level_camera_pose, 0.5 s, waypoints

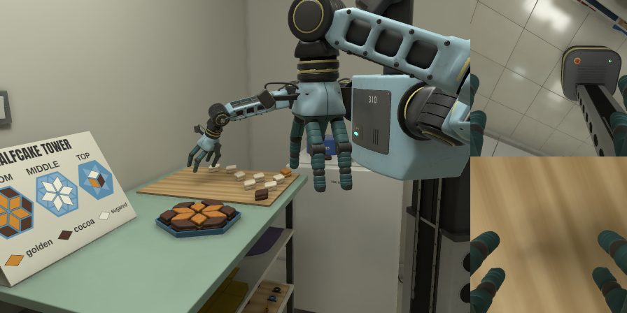R -142 336 1444, -36 88 31, 66 0 75, 81, tips 19 -49 131, 19 49 131, -19 49 131, -19 -49 131. L 120 148 566, 0 100 0, -12 0 99, 112, tips 19 66 131, 19 -66 131, -19 -66 131, -19 66 131. Base. Camera 419, -1 21 98, 100 4 0
R465584611464588531566500575081t500500500i500500500m500500500r500500500 L530537391500600500488500599112t500500500i500500500m500500500r500500500 B500500500

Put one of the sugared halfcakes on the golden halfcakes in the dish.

R470587653461588528558500582082 L530537392
